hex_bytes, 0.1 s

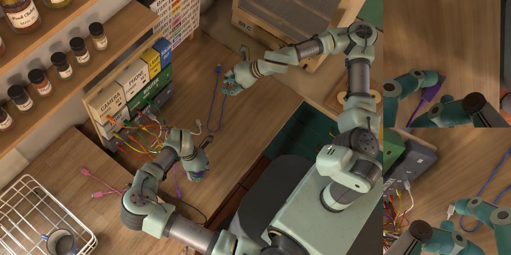R 144 1144 757, -62 77 16, 74 64 -19, 28, tips 0 29 102, 17 9 147, -16 9 147. L 78 1296 470, 38 92 -10, 89 -39 -22, 31, tips 0 -28 103, 18 -11 147, -19 -11 146. Base. Camera 1333, 2 89 45, 100 -2 0

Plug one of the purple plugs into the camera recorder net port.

800800800800800800CCC8008008008008008008008008007ED7D77E87FE8207B0C7F800800800800800800800800800800800800
